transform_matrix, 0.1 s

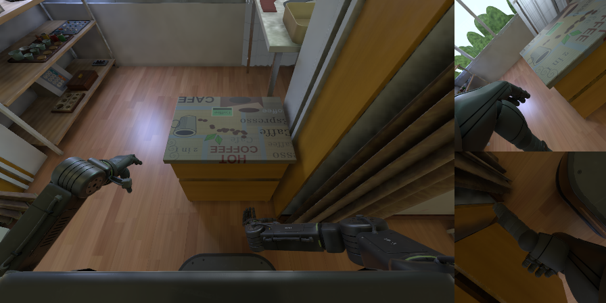R 378 -110 376, 95 0 -30, -30 0 -95, 0, tips 97 34 42, 18 47 106, 4 47 106, -11 47 102, -22 51 92. L 400 301 640, 0 0 -100, -100 0 0, 81, tips 13 11 103, 18 -89 104, 3 -89 105, -10 -90 102, -24 -88 85. Base. Head 0 54. Camera 124 1 1160, 58 0 -81, 0 -100 0
right matrix: -0.005 -0.299 0.954 0.378 -1.000 0.003 -0.004 -0.110 -0.002 -0.954 -0.299 0.376; gripper: 0.000; thumb: 0.097 0.034 0.042; index: 0.018 0.047 0.106; middle: 0.004 0.047 0.106; ring: -0.011 0.047 0.102; little: -0.022 0.051 0.092
left matrix: 0.002 -1.000 0.000 0.400 -1.000 -0.002 0.000 0.301 0.000 0.000 -1.000 0.640; gripper: 0.081; thumb: 0.013 0.011 0.103; index: 0.018 -0.089 0.104; middle: 0.003 -0.089 0.105; ring: -0.010 -0.090 0.102; little: -0.024 -0.088 0.085
base: 0.000 0.000 0.000
head: -0.002 0.950

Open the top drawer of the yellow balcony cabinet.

right matrix: -0.004 -0.299 0.954 0.377 -1.000 0.003 -0.003 -0.109 -0.002 -0.954 -0.299 0.368; ring: -0.011 0.047 0.103; little: -0.020 0.051 0.092
left matrix: 0.003 -1.000 0.000 0.400 -1.000 -0.003 0.001 0.301 -0.001 0.000 -1.000 0.633; middle: 0.003 -0.090 0.105; little: -0.024 -0.089 0.086
head: -0.004 0.949
